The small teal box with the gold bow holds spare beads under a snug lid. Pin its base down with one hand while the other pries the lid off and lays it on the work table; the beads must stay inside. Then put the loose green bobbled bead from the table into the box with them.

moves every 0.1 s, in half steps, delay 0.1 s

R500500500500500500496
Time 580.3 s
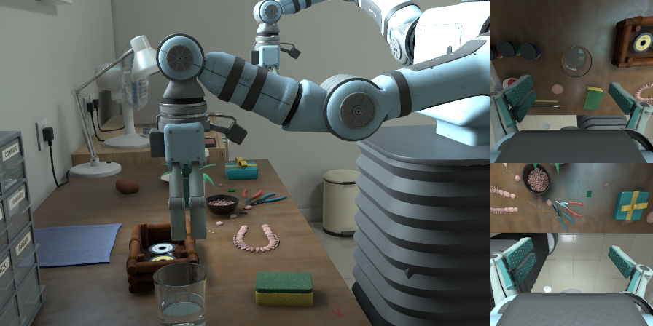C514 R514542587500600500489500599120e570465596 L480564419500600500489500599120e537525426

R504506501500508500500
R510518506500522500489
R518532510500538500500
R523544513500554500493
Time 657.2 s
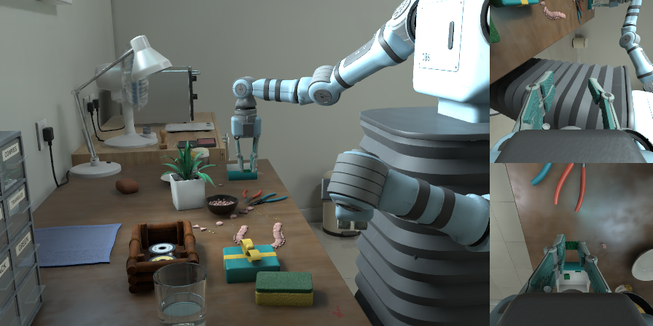C514 R498592612500600500401500487021e552532585 L544567451516541590508409540060e593560403

hold
R498498517506498503500
R494498537513494506500
R488498562525490511500
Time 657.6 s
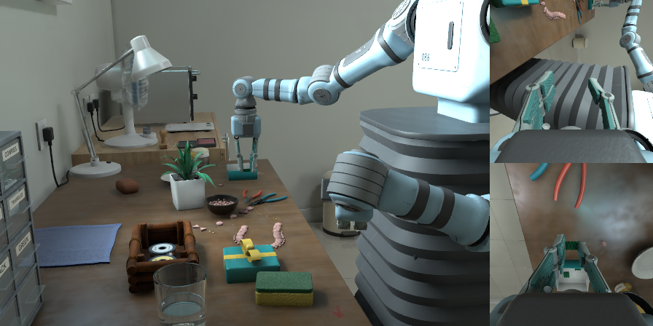C514 R497592615498600504401499485021e552531586 L544567451516541590507409540060e593560403

R482498583535486515500
R481498593538484515500
R481498593539484516500
R486508570532488512500
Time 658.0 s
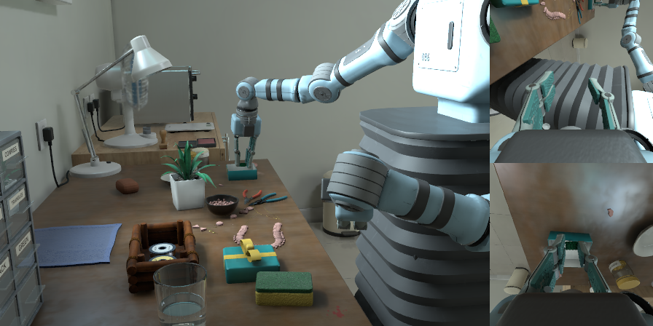C514 R494592634487595528404494474021e553530587 L544567451516541590507409540060e593560403

R491520543522492509500
R494530522
R498534509
R499528501501500501500
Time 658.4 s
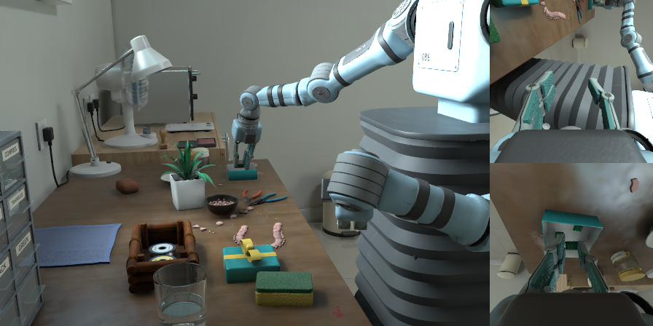C514 R492598640482592536405493470021e550530586 L544567451516541590507409540060e593560403

R499518499
R500508497
R501502499
hold
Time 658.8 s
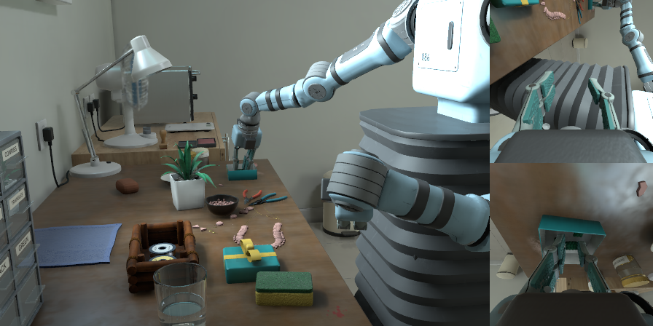C514 R492600639482592536405493470021e549529585 L544567451516541590507409540060e593560403

hold
R500500500500500500510
R500500500500500500508
hold
hold
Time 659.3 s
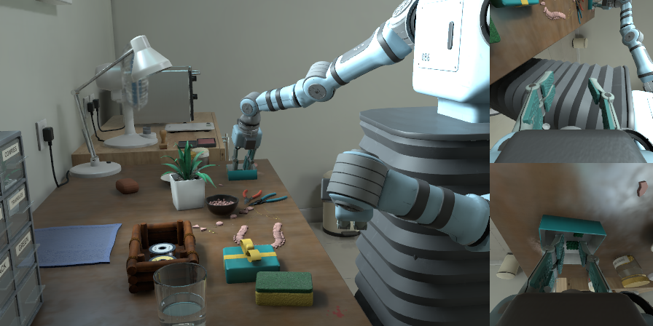C514 R492600640482592536405493470030e549529585 L544567451516541590507409540060e593560403

hold
R500490500
R500476500500500500507
R505458497
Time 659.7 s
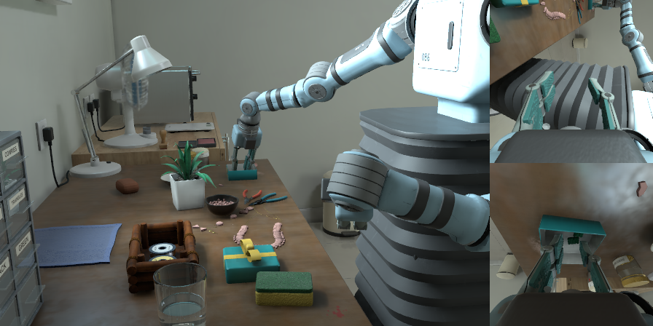C514 R492599640482592536405493470030e551530586 L544567451516541590507409540060e593560403

R511442491500500500526
R521430479
R534422468500500500526
R535434467
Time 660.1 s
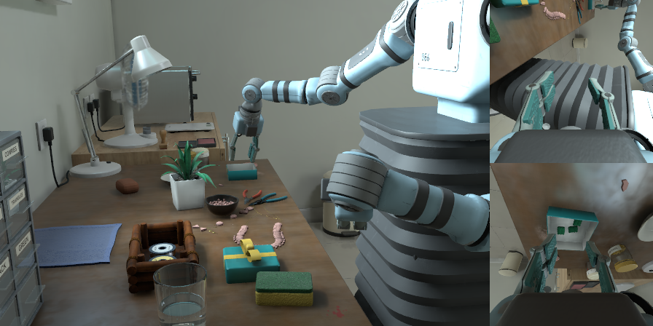C514 R495586636482591537405493470061e564533594 L544567451516541590507409540060e593560403

R530450473
R516472485
hold
hold
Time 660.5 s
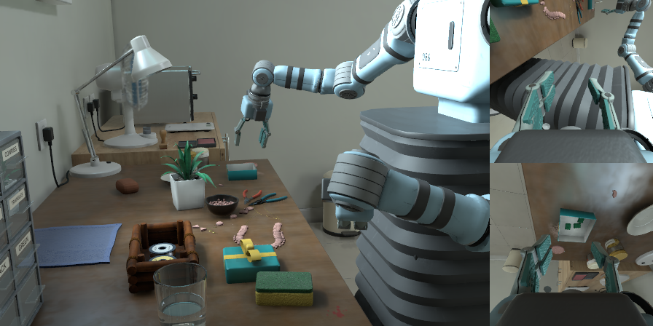C514 R500576632481591538405493470070e570530599 L544567451516541590508409540060e593560403

hold
hold
hold
hold
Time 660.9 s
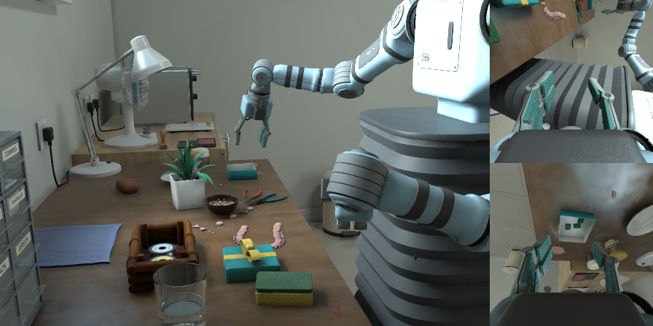C514 R500576632482591537405493470070e569529598 L544567451516541590507409540060e593560403

hold
hold
hold
hold
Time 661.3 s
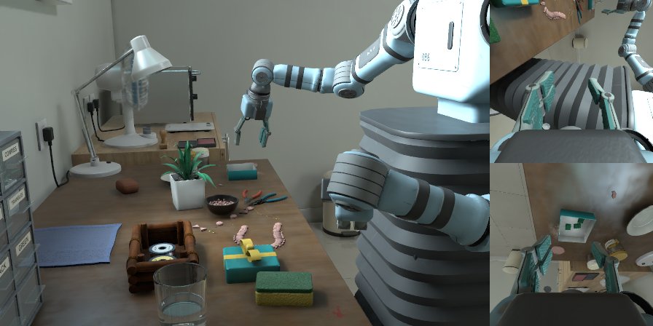C514 R500576632482591537405493470070e569529598 L544567451516541590507409540060e593560403

hold
hold
hold
hold
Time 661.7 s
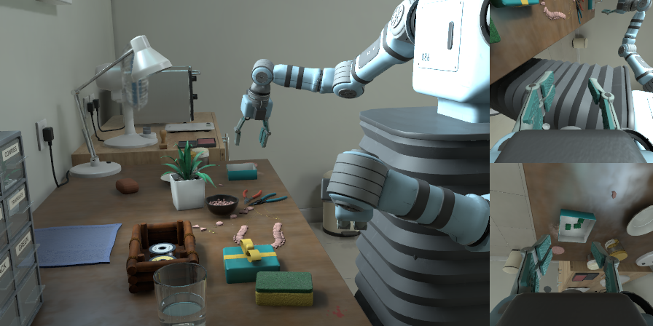C514 R500576632482591537405493470070e569529598 L544567451516541590507409540060e593560403

done
